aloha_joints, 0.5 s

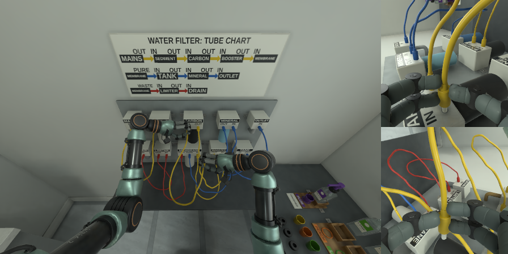R joints 3 -3 129 49 -100 -54, 446 -51 375, 29 77 -57, 8 58 81, 6, tips 0 -13 130, 12 10 130, -12 11 131. L joints 31 -4 92 58 -94 -66, 594 9 428, 20 -88 -43, 9 45 -89, 6, tips 0 12 129, 12 -10 130, -12 -12 131. Torso joints 891. Base. Head 0 41. Camera 139 1 861, 75 0 -66, 0 -100 0
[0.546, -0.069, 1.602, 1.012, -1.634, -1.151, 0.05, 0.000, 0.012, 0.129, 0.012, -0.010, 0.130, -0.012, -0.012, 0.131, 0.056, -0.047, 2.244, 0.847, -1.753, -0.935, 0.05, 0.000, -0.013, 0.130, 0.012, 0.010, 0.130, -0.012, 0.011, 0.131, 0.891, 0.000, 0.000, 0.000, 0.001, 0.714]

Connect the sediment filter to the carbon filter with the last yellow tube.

[0.581, -0.069, 1.536, 1.008, -1.615, -1.174, 0.00, 0.000, -0.004, 0.118, 0.012, 0.002, 0.123, -0.012, 0.004, 0.122, 0.058, -0.046, 2.240, 0.848, -1.752, -0.934, 0.00, 0.000, 0.004, 0.118, 0.012, -0.003, 0.123, -0.012, -0.005, 0.122, 0.891, 0.000, 0.000, 0.000, 0.001, 0.716]
